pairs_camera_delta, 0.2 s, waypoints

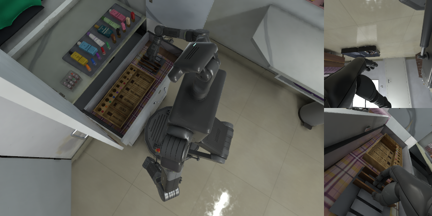R -64 -381 1378, -8 35 93, -49 80 -35, 15, tips 15 32 124, 24 61 126, 7 62 125, -10 40 66, -21 39 59. L 118 450 1202, 96 3 -29, -16 -78 -61, 96, tips 15 12 123, 21 -106 124, 4 -106 125, -13 -107 122, -28 -104 102. Base. Camera 1815, 7 -29 -95

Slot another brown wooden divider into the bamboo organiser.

R: position x=-3 y=+6 z=+19 rotation rx=-0.2 ry=+0.4 rz=+1.9 grip=-10 thumb thumb_x=+0 thumb_y=+5 thumb_z=+0 index index_x=+0 index_y=-7 index_z=-1 middle middle_x=+0 middle_y=-5 middle_z=+0 ring ring_x=+0 ring_y=+0 ring_z=+0 little little_x=+0 little_y=+0 little_z=+0 | L: position x=-1 y=+1 z=+0 rotation rx=+0.2 ry=-0.4 rz=+0.2 | base forward=+0 left=+0 turn_left=+0.0
